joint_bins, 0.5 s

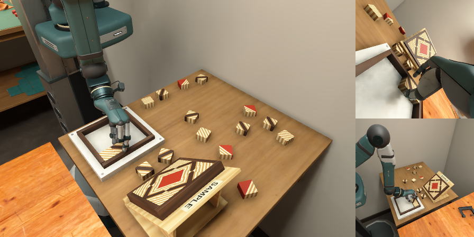R joints 21 47 142 -64 -20, 460 -148 46, 24 -31 -92, 96 -7 27, 27, tips 15 18 125, 15 76 125, 7 43 74. Torso joints 760. Base. Camera 913 -381 575, -51 54 -67, 73 68 0

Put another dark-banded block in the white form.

99 98 124 170 148 72 128 127 128 128 128 128 128 128 128 128 128 128 128
